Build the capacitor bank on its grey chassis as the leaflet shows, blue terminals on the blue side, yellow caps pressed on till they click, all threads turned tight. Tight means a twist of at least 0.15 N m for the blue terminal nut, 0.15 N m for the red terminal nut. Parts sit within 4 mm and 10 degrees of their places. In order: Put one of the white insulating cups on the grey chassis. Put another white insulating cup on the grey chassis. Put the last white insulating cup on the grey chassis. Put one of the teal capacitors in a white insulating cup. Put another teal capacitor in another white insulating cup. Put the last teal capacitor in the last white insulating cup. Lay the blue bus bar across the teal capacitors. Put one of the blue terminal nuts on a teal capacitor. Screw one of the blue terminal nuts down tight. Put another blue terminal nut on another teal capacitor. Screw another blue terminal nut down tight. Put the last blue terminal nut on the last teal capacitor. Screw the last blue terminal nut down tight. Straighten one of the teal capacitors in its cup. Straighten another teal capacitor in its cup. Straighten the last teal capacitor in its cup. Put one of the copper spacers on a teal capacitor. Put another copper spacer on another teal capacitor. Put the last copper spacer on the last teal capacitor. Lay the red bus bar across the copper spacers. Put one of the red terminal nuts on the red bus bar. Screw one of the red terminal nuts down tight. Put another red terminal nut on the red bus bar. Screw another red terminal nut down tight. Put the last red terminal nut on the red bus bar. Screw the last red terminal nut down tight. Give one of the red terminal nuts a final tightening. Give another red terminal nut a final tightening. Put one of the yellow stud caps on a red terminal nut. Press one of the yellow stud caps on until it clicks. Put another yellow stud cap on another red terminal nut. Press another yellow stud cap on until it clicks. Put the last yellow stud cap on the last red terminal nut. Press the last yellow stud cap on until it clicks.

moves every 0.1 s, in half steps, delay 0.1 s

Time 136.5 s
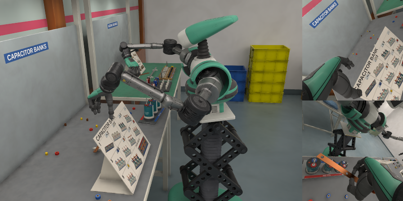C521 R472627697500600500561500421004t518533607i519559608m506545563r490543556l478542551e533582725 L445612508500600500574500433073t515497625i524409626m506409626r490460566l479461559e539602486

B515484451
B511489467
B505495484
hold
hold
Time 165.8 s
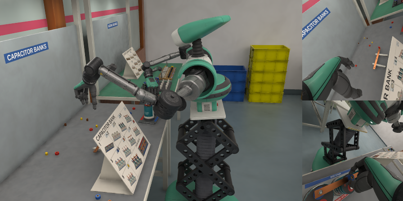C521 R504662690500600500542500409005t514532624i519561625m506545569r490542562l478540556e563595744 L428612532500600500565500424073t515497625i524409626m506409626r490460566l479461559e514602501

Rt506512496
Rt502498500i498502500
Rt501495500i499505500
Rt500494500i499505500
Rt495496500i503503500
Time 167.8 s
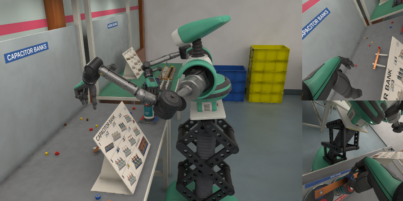C521 R504662690500600500542500409006t514532624i518561625m506545569r490542562l478540556e563595744 L428612532500600500565500424073t515497625i524409626m506409626r490460566l479461559e514602501

Rt502499499i497501500
Rt501496499i499504500
Rt500494500i499505500
Rt498496500i502504500
R500500500t492499500i507501500
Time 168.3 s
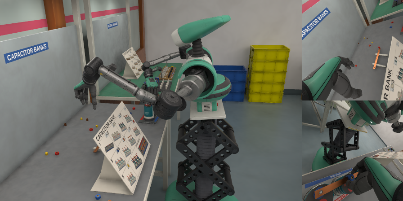C521 R504662690500600500542500409013t517527624i516567625m506545569r490542562l478540556e563595744 L428612532500600500565500424073t515497625i524409626m506409626r490460566l479461559e514602501

Rt486503500i512497500
Rt486506500i513493500
Rt492508500i508492500
Rt501509500i500491499
Rt507512499i494489497
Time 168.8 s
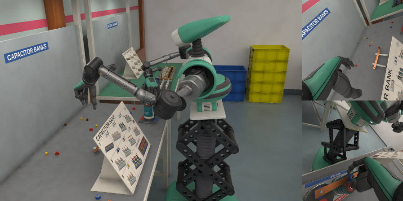C521 R504663690500600500542500409002t502535624i530558625m506545569r490542562l478540556e563595744 L428612532500600500565500424073t515497625i524409626m506409625r490460566l479461559e514602501

Rt509512498i493488496
Rt510507499i496493498
Ri496494497
Rt510507498i495494497
Rt509508497i495494497
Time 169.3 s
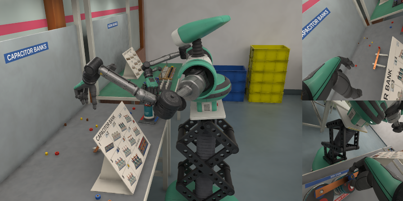C521 R504663690500600500542500409001t508535625i525556624m506545569r490542562l478540556e563595744 L428612532500600500565500424073t515497625i524409626m506409626r490460566l479461559e514602501

Rt509509496i495493497
Rt508510496i495493497
Rt507511496i495492497
Rt507511496
hold
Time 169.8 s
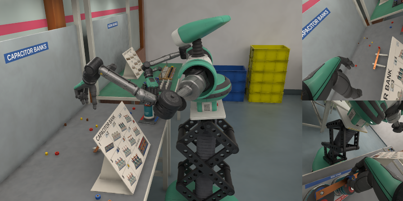C521 R504662690500600500542500409003t516534624i517559625m506545569r490542562l478540556e563595744 L428612532500600500565500424073t515497625i524409626m506409626r490460566l479461559e514602501

Rt498494500i498506500
Rt496489502i498510501
Ri499509501
Rt493495500i505504500
Rt488500500i511499500
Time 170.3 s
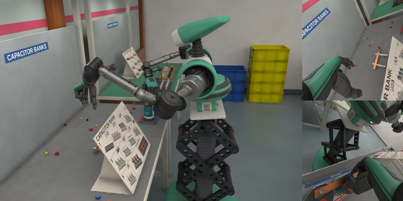C521 R504663690500600500542500409012t517528624i516566625m506545569r490542562l478540556e563595744 L428612532500600500565500424073t515497625i524409626m506409626r490460566l479461559e514602501

Rt485505500i513495500
Rt489507500i510493500
Rt497509499i503492499
R500500500t505511499i496489498
Rt509512498i493488496
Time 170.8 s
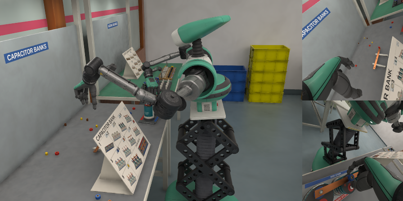C521 R504663690500600500542500409001t502535624i530558625m506545569r490542562l478540556e563595744 L428612532500600500565500424073t515497625i524409626m506409626r490460566l479461559e514602501

Rt511508499i495492497
Rt510507499
Rt510507498i496494497
Rt510508498i495493497
Rt511509497i494493497
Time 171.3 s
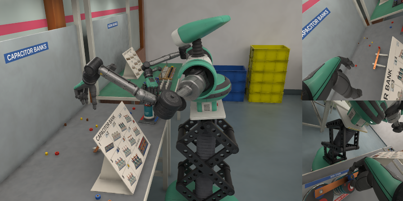C521 R504663690500600500542500409001t507534624i525557625m506545569r490542562l478540556e563595744 L428612532500600500565500424073t515497625i524409626m506409626r490460566l479461559e514602501

Rt511509496i494492496
Rt511511496i495491496
Ri496489496
Rt507512496
Rt502498500i498501500
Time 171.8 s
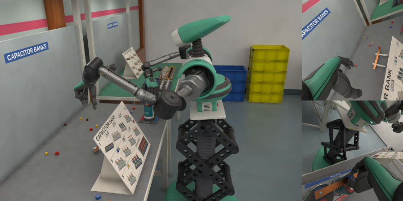C521 R504663690500600500542500409005t516532624i517561625m506545569r490542562l478540556e563595744 L428612531500600500565500424073t515497625i524409626m506409626r490460566l479461559e514602501

Rt501495500i499504500
Rt500494500i499505500
Rt496496500i502503500
Rt490499500i508500500
Rt486504500i513496500
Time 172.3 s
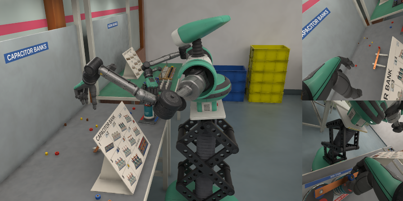C521 R504663690500600500542500409014t515527624i517567625m506545569r490542562l478540556e563595744 L428612532500600500565500424073t515497625i524409626m506409625r490460566l479461559e514602501

Rt487507500i513493500
Rt494508499i506493499
Rt502510499i498491498
Rt508512498i494488497
Rt509512498i494489497
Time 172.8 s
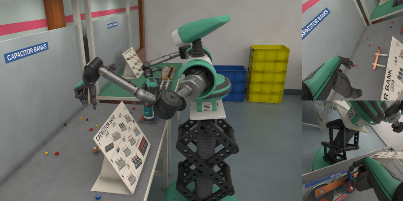C521 R504663690500600500542500409000t503536624i528556624m506545569r490542562l478540556e563595744 L428612532500600500565500424073t515497625i524409626m506409626r490460566l479461559e514602501

Rt510507499i496493498
Ri496494497
Rt510507498i495494497
Rt509508497i495494497
Rt509509497i495494497
